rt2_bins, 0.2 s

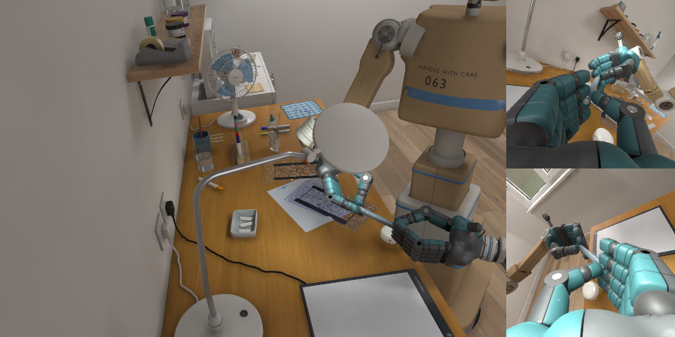R 575 -65 207, 33 83 -45, 63 -55 -55, 0, tips 0 8 167, 43 27 185, 14 27 185, -14 27 185, -43 27 185. L 587 58 175, 23 -97 5, -87 -18 45, 0, tips 0 14 178, 43 -11 183, 14 -11 183, -14 -11 183, -43 -11 183. Camera 1360 292 882, -60 -59 -54, -64 76 -11

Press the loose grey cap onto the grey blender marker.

0 129 120 129 127 129 128 255 128 128 128 128 128 128 128 128 128 128 128 128 128 128 128 128 128 128 128 128 128 255 128 128 128 128 128 128 128 128 128 128 128 128 128 128 128
